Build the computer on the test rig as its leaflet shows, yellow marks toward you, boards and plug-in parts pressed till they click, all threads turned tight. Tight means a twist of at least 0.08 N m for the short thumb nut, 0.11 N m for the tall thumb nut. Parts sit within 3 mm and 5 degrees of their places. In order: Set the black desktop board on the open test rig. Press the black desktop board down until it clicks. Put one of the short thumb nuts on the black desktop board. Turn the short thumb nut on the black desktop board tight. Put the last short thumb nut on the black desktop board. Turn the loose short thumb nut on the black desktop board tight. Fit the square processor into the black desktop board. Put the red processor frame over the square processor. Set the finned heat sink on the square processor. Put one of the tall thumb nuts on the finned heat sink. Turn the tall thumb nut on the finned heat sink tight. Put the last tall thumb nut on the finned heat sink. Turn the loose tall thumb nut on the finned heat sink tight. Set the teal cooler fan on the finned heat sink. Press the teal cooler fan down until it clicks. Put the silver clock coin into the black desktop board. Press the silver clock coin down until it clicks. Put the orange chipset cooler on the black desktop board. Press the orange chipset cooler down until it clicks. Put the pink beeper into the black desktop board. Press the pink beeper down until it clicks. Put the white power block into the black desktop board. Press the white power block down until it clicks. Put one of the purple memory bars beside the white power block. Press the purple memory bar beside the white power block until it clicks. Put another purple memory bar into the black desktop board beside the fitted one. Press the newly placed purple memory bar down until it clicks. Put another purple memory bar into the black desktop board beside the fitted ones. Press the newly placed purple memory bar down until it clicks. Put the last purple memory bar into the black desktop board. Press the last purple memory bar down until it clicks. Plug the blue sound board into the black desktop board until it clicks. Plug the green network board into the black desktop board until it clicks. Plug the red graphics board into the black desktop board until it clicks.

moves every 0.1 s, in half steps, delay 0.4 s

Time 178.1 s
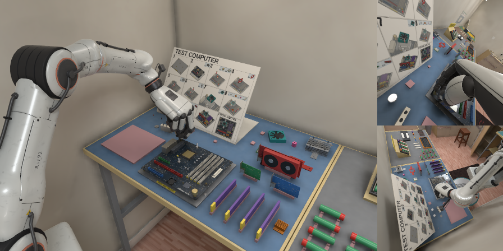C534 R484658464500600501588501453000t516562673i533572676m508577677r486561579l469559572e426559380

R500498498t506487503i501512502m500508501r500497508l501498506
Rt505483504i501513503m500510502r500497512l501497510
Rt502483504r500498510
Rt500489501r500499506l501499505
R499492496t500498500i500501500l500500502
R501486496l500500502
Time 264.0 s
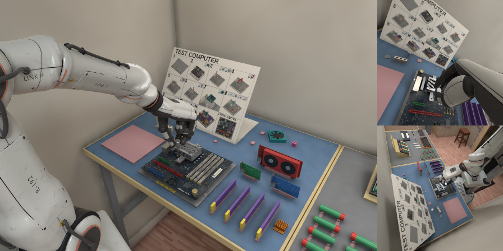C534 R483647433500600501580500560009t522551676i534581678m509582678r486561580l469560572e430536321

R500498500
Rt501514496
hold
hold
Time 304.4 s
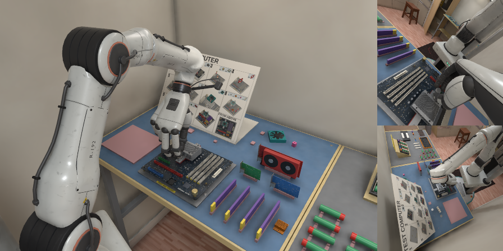C534 R484654433499600501476500403014t521549676i534584677m508585677r486560580l469560572e452550377

R498496498500394498500
R498498498500392498500
R498498498500392498500
R497498495502394498500t499502499r501500500l499500500
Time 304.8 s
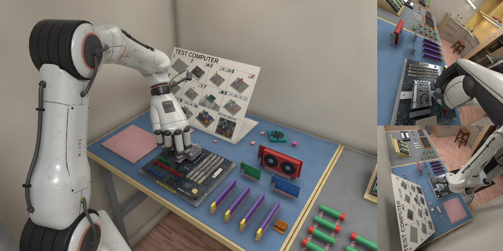C534 R484654433499600500554501416014t521549676i534583677m509585677r486560580l469560572e442543367

R497498495502396498500m499499500
R499498496502400498500
R499500496502412498500r499500500l501500500
R499500494502424500500t499503499
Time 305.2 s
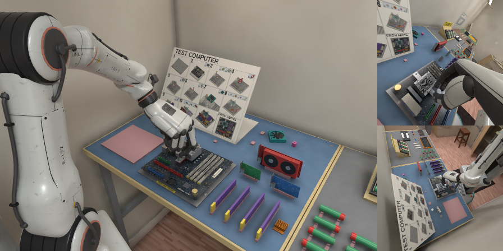C534 R484654433499600499598501481014t521548676i534583677m509584676r486560580l468560572e436537346

R501500496502438500500
R502498498504468501500
R502498498504490501500t499502500
hold
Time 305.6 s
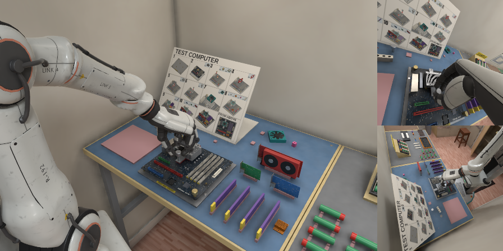C534 R484654432499600498588501548013t521549675i534583677m508584677r486560580l468560572e433536328

Rm500501501
Rt501498500i500499501m501499501r500497514l502496512
R500498498500502500500t501498501m501497501
R500500498500506500500i500497501m500496501
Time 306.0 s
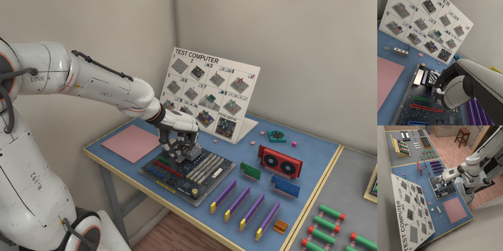C534 R484654432499600499580501560014t520548676i534583677m508584677r486560580l468560572e432536325

R500500500500510500500i500496500m499500500
R500500500500524500500i500495500m500501499l500500501
R498500500500554500500t501508498i499496499m500495498r500500499
R500500500500580500500t502520494i498492496m500489496r500501496l500500497
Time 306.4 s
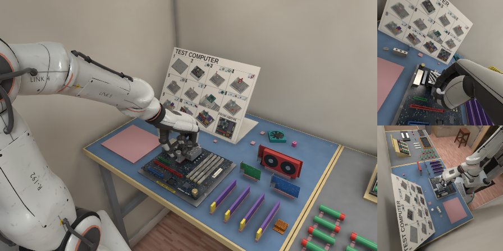C534 R484654432499600499581501558014t521546677i534582678m509583678r486557593l470556584e432536325

R500502500498594500500t503529489i497487494m499484493r500500496l501501496
R500502500498600500500t503529489i497487494m499484493r500500496
R500500500498602502500r500500496l501501496
R502500500498606502500i497488495r500500496
